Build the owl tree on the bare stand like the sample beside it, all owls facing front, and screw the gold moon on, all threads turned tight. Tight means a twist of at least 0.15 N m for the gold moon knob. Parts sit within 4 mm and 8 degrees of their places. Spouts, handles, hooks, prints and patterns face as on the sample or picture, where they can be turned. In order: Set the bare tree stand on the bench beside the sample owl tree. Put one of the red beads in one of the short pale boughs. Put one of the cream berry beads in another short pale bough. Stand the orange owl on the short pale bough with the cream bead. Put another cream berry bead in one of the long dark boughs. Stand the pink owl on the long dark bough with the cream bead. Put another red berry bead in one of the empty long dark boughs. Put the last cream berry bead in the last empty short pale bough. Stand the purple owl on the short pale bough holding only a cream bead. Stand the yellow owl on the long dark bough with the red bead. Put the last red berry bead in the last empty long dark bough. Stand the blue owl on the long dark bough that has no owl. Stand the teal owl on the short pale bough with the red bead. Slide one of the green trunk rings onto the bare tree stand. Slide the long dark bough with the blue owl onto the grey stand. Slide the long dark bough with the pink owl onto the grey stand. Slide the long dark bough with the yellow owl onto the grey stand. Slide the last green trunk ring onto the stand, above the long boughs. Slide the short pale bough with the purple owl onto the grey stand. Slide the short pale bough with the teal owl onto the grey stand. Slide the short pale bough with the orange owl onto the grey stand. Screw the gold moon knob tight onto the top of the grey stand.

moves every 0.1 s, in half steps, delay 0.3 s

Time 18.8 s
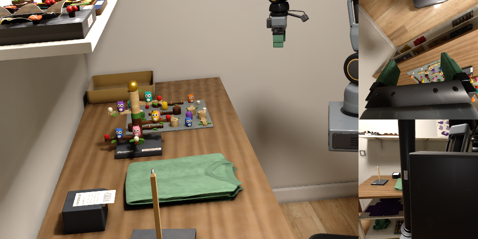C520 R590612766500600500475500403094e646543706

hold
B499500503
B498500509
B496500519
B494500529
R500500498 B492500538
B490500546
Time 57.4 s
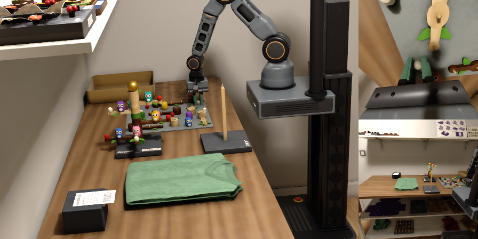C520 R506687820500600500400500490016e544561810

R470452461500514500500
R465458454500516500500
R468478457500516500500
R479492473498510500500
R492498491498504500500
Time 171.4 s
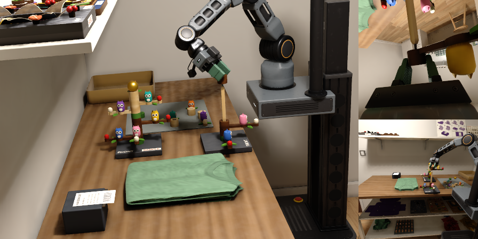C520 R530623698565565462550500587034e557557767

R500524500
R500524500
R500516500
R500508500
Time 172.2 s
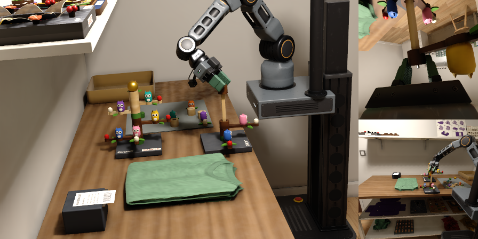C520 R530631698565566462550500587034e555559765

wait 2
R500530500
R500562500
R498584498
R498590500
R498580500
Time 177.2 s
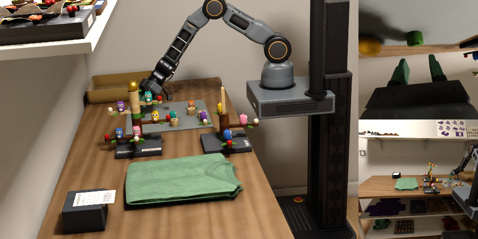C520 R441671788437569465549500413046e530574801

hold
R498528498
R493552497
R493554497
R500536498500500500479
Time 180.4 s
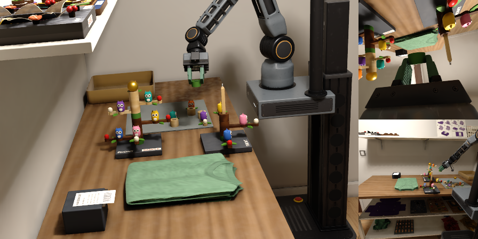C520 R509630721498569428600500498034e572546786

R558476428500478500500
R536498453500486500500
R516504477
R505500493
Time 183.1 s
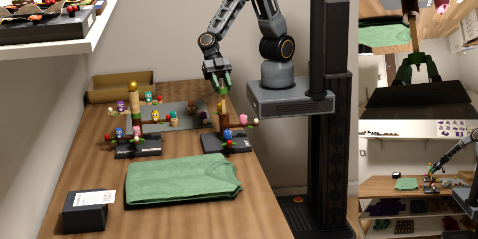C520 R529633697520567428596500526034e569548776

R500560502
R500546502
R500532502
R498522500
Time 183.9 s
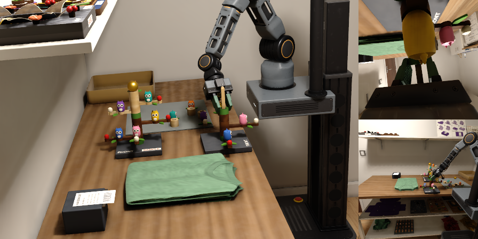C520 R529653698520567428596500527034e560554769

hold
hold
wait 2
R500500500
hold
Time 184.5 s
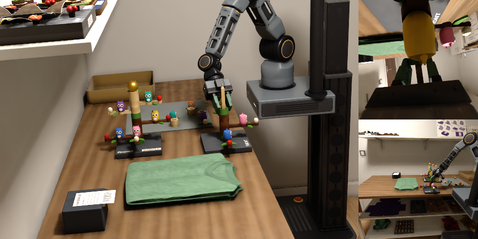C520 R529653698520567428596500526044e560555769

hold
R493476528
R485454560
R477456588500504500500
R470472605500506500500
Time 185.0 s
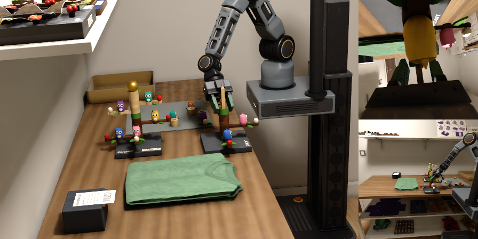C520 R529653698520567428596500527046e561553771

R468500614500510500500
R468524616500516500500
R470542611500520500500
R469552607500522500500
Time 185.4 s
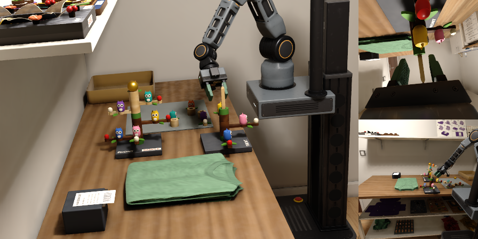C520 R524645715518567428597500524046e565549780

R469558607500524500500
R469560609500524500500
R471560607500522500500
R472560603500520500500
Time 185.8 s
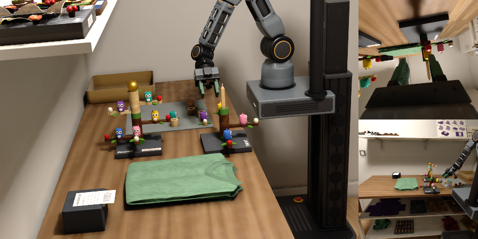C520 R516654743506566425600500508046e557551790

R478548581500514500500
R484534558502508500500
R491516528502504500500
R498506509
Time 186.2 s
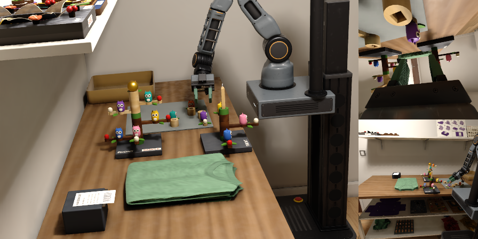C520 R510666765494565424600500492046e547557801

hold
hold
hold
hold
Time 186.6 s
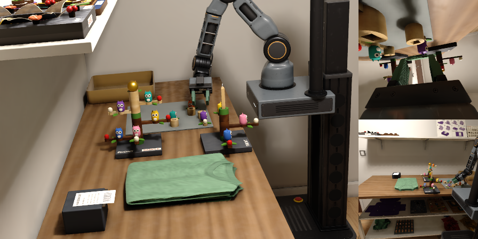C520 R509670770493566425599500490046e545559803

hold
R500526502
R503552506500498500500
R503552506
R500538502500500500479
R500520500
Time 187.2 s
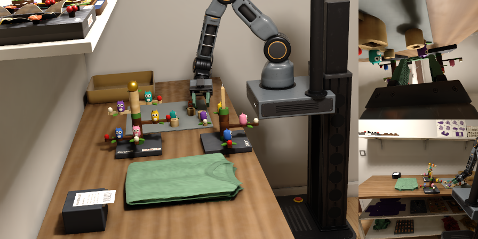C520 R509675771493566425600500491046e541563804

R500508500
hold
hold
hold
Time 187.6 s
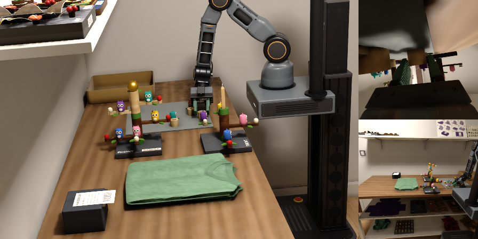C520 R509681771493566425600500491035e537567805

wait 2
R498468488
R495434472
R492418447
R488418423
R486422411
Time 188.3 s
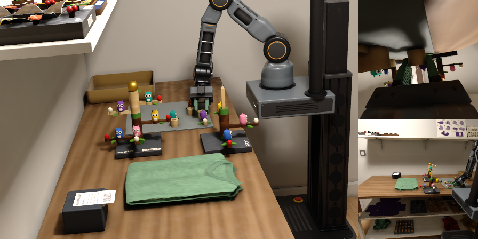C520 R508676769493566425600500490034e542561802

R485424407498502500500
R485424407
R487424407
R497426407
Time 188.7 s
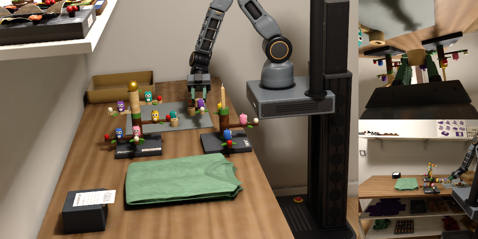C520 R506658752493566425600500490034e555552792

R511426406498502500500
R530428411
R545432414
R556434417
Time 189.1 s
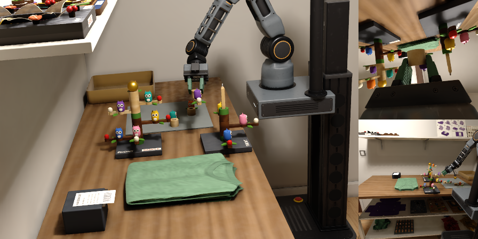C520 R504644734492566425599500489034e563548787

R561438420
R564440419500502498500
R561446422
R546472441
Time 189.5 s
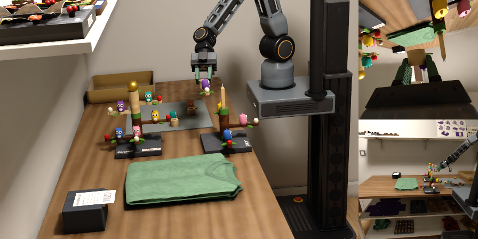C520 R515627713491566425599500488034e579544787

R528502464
R511510484
R503504495
hold
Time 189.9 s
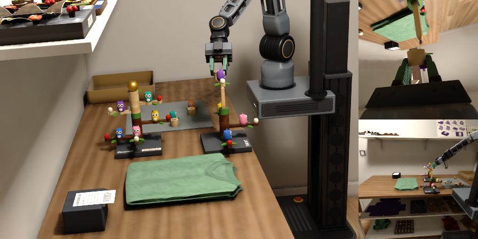C520 R526619699490566425599500487034e584543787

hold
hold
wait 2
R500512502
R500522502
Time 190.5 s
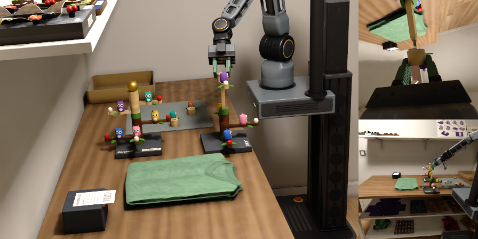C520 R527620697491566425599499487034e583543786

R500526500
R500524500
R500524500
R500524500
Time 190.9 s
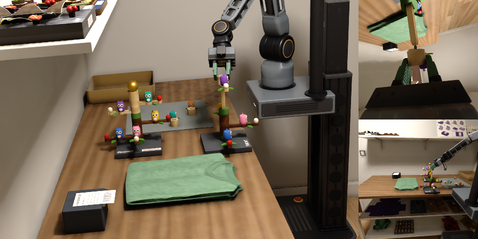C520 R527624697491566425599500487034e582544785

R500524500
R500522502
R500516502
R500508500
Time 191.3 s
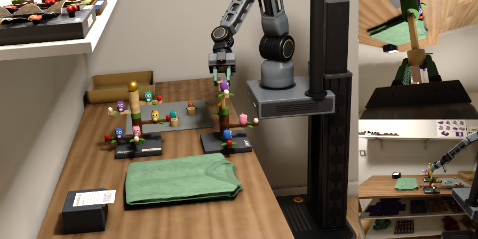C520 R528629697491566425599499487034e579545782

hold
R500500500
hold
hold
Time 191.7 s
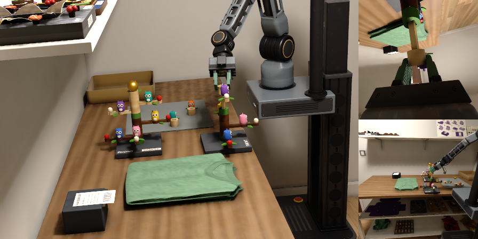C520 R528631697491566425599499487034e578545781

R500526500
R500554500
R498562500
R500554502
R500538500
R500524500
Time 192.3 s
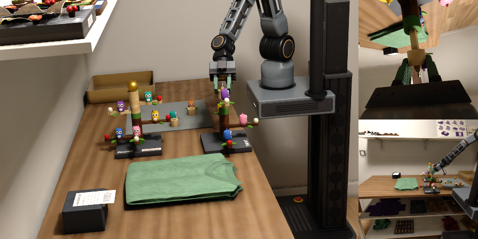C520 R528639697491566425599499487034e574547777

R500510500
hold
R500506500
hold
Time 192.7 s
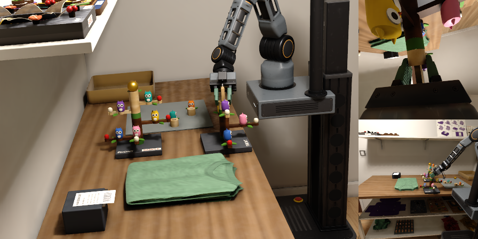C520 R528646697491565425599500487034e571549774

R500506500500500500512
hold
hold
hold
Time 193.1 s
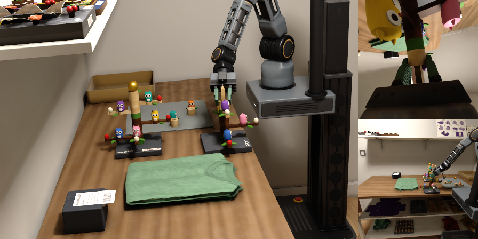C520 R528646697491565425599500487034e571549774

hold
hold
hold
hold
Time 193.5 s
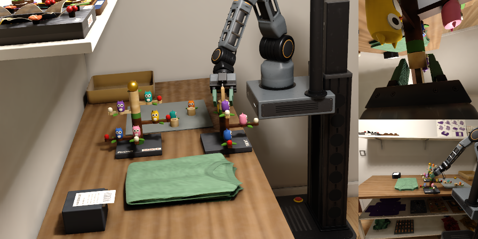C520 R528647697491565425599500487046e570549773

R501462504
R499426508502502500500
R490406524502518500500
R477406541504534499500
R466436561509544496500
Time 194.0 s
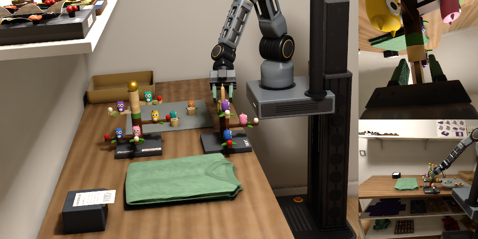C520 R528639698490566425599500487046e575546778

R458472573513548494500
R461498564515542493500
R469506552515534491500
R474510545515532491500
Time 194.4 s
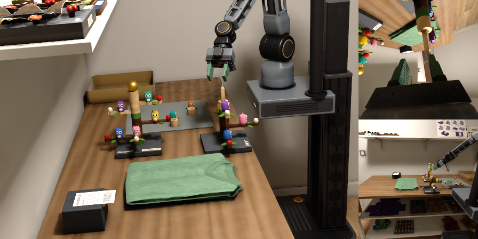C520 R522625708473570434592500462046e585543789

R475512543514532489500
R472514548516538487500
R466520557517546483500
R455534565516558479500
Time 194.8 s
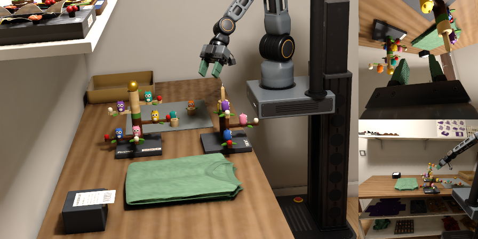C520 R515626719462578450579500439046e589543792

R446546569514570479500
R444552561508570488500
R448554550502566500500
R456548539499556508500
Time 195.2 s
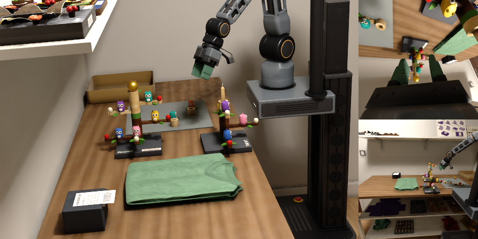C520 R507631732459588475550499414046e585543790

R461544532499548514500
R465540529499544518500
R465540531502544522500
R457546534505548526500
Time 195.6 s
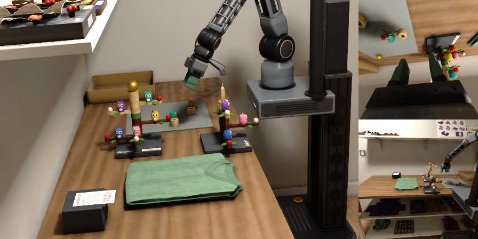C520 R495643743450587499503500400046e573546782

R450558540507552527500
R449576544509558525500
R453590543510558521500
R472580527508544511500
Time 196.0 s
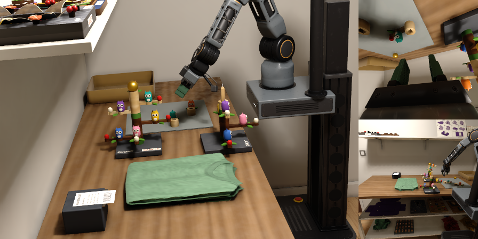C520 R485653750439576521468500405046e562552773

R492562514503528504500
R503534506500512502500
R502512502
hold
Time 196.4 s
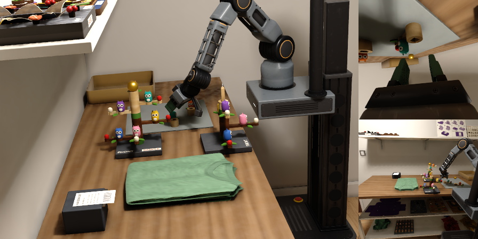C520 R479670756443569545438500421046e547566763

hold
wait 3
R496526501
R492552501
R494554501
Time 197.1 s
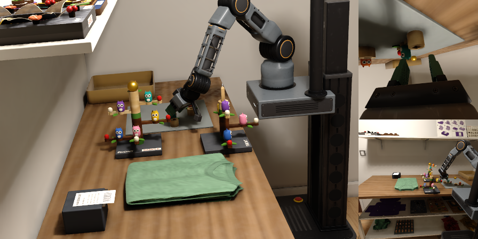C520 R479671757443569545437500422046e546567762

R498538500500502500479
R500520500
hold
hold
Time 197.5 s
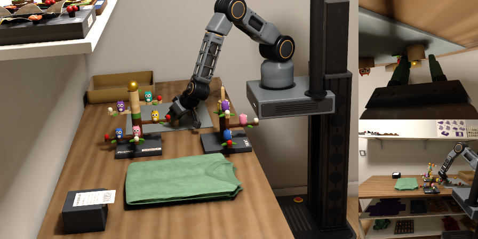C520 R478681757444569546437500422046e541574759

hold
hold
hold
hold
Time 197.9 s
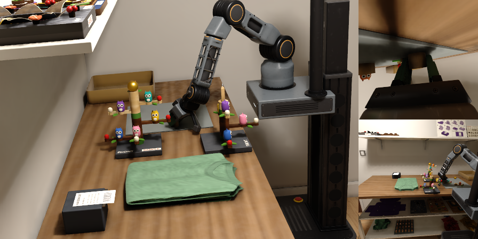C520 R478682757444569546437500423035e541575759

R500464500
R502426500
R506398497
R508388490500500498500
R525392471495500493500
